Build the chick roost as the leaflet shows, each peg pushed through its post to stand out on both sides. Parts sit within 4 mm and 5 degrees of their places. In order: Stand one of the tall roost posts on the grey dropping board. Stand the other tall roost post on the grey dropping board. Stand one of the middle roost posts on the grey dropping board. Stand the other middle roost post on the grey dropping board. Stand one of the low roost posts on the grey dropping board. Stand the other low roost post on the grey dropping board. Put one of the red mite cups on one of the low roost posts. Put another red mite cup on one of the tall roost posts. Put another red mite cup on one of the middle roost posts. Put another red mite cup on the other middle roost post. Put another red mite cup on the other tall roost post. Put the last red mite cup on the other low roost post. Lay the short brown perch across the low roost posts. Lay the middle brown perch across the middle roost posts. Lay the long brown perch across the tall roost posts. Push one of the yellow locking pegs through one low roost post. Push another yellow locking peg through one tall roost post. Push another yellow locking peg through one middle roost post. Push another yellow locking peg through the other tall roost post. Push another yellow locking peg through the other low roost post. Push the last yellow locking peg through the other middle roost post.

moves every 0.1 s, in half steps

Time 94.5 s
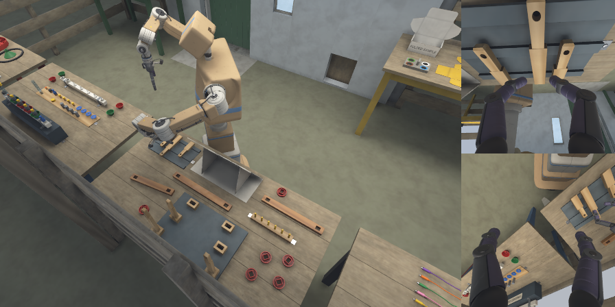C552 R365751604500600500520500402126t500426646i500574647e383675652 L382814533529587540419500559038t500527646i500473646e406731478

hold
hold
hold
hold
hold
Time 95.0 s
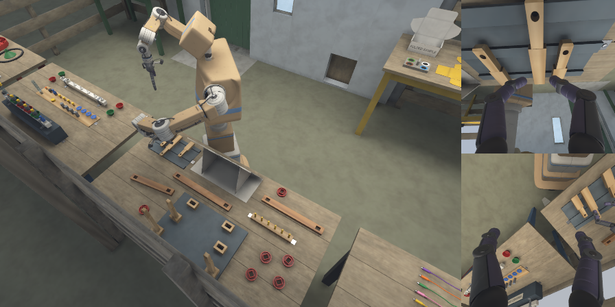C552 R365750603500600500520500402126t500426646i500574647e383675653 L382814532528587540419499558038t500527646i500473646e405731479

hold
hold
hold
L504520498
L501542499501498499500
L503550500
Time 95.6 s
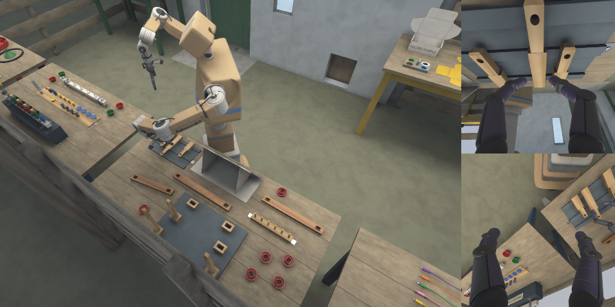C552 R365750603500600500520500402126t500426646i500574647e383675653 L382818532529587541419500558038t500527646i500473646e405734481

L501544499
L504536498
L503528500
L503516500
L503506500
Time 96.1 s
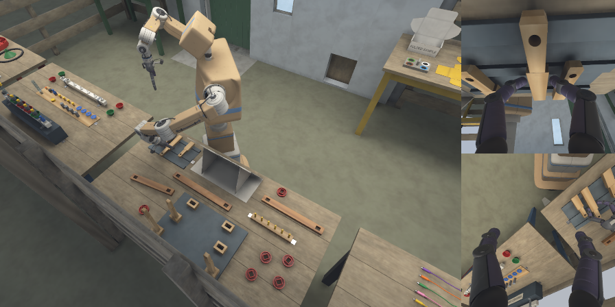C552 R365750603500600500520500402126t500426646i500574647e383675653 L381827532529586541418500558038t500527646i500473646e405738485

L504502501
hold
hold
Lt500496500i500504500
L504496498
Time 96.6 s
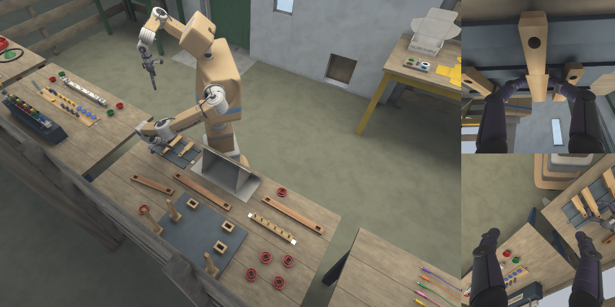C552 R365750603500600500520500402126t500426646i500574647e383675653 L381828532529587541418500558034t500525646i500475646e405739485

Lt500496500i500504500
Lt500501500i500504500
Lt500488496i500518494
Lt500475490i500535484
L504496501t500465482i500545472
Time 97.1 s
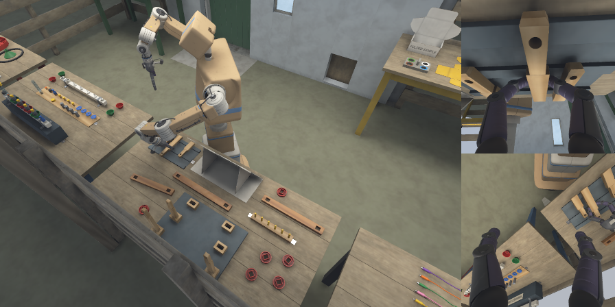C552 R365750603500600500520500402126t500426646i500574647e383675653 L381828532529587541418500558028t500522645i500478646e405739485

L504490501t500467483
L503482500t500467483i500546472
L504472498
L504466498
L504458498
